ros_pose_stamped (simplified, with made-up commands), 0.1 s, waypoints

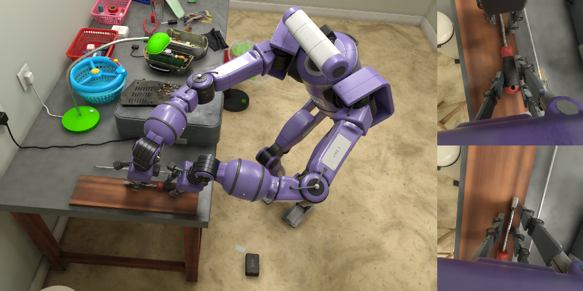R 833 -199 43, 7 -29 -95, -71 -69 15, 27. L 738 -94 46, 16 -51 -85, -69 -67 27, 31. Camera 1152 526 1141, -46 -46 -75, -75 66 6
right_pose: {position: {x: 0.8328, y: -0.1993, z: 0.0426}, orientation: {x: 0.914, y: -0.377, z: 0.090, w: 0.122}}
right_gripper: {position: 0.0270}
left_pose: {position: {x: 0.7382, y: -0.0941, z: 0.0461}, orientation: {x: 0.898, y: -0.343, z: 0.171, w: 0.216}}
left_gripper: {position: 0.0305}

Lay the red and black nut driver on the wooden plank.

right_pose: {position: {x: 0.8327, y: -0.1993, z: 0.0426}, orientation: {x: 0.913, y: -0.378, z: 0.093, w: 0.121}}
right_gripper: {position: 0.0268}
left_pose: {position: {x: 0.7381, y: -0.0949, z: 0.0468}, orientation: {x: 0.899, y: -0.344, z: 0.168, w: 0.214}}
left_gripper: {position: 0.0497}
